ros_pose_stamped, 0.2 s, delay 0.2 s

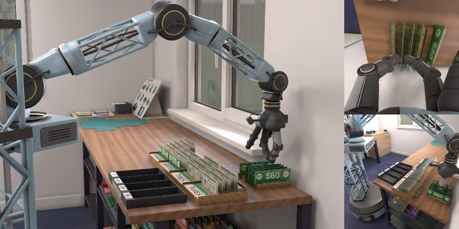R 763 -504 119, 0 1 -100, 59 81 1, 6, tips 0 -16 176, 30 122 159, 0 13 178, -30 125 157. Base. Camera -819 -1223 539, 79 59 -15, 60 -80 0
pose: {position: {x: 0.7632, y: -0.5039, z: 0.1191}, orientation: {x: -0.312, y: -0.950, z: -0.004, w: 0.001}}
gripper: {position: 0.0061}
thumb: {thumb_x: 0.0000, thumb_y: -0.0160, thumb_z: 0.1761}
index: {index_x: 0.0303, index_y: 0.1221, index_z: 0.1594}
middle: {middle_x: 0.0000, middle_y: 0.0134, middle_z: 0.1776}
ring: {ring_x: -0.0303, ring_y: 0.1245, ring_z: 0.1571}
base: {forward: 0.0000, left: 0.0000, turn_left: 0.000}

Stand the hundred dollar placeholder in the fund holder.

pose: {position: {x: 0.7571, y: -0.4985, z: 0.1081}, orientation: {x: -0.310, y: -0.951, z: -0.003, w: 0.000}}
gripper: {position: 0.0058}
thumb: {thumb_x: 0.0000, thumb_y: -0.0158, thumb_z: 0.1761}
index: {index_x: 0.0303, index_y: 0.1247, index_z: 0.1568}
middle: {middle_x: 0.0000, middle_y: 0.0128, middle_z: 0.1777}
ring: {ring_x: -0.0303, ring_y: 0.1247, ring_z: 0.1574}
